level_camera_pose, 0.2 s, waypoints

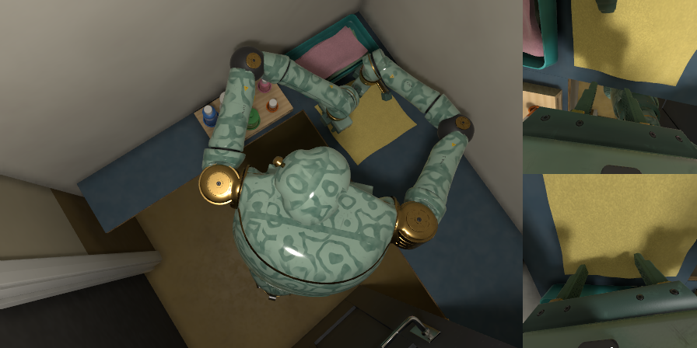R 343 1430 516, 0 100 0, -66 0 -75, 84. L 232 1395 392, -1 100 0, 55 1 -84, 45. Base. Camera 1472, 1 99 16, 100 -1 0
R586858379500600500434500425084 L558849348499600500555501416045 B500500500

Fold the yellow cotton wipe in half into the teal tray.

R588857378499600500446500416081 L559849348
